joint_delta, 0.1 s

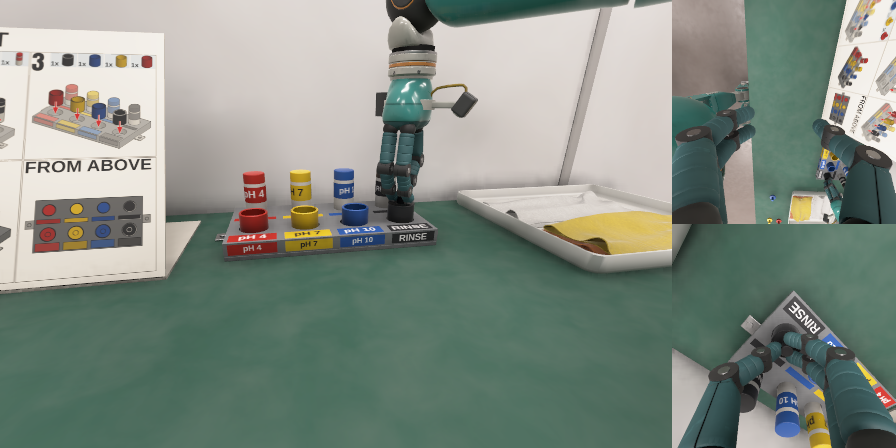R joints 98 51 -68 70 -92 90 84, 613 -208 886, 0 0 -100, -71 70 0, 2, tips 0 -10 145, 12 8 146, -12 9 146. L joints 129 87 -66 114 -55 110 63, 369 249 1152, 0 1 -100, 100 -1 0, 64, tips 0 41 145, 12 -40 147, -12 -40 147. Torso joints 425. Base. Head -12 20. Camera 193 -19 999, 92 -20 -34, -21 -98 0

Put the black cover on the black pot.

R501500500500501502500502t500498500i500502500m500502500 L500500500500500500500501t500500500i500500500m500500500 B500500500
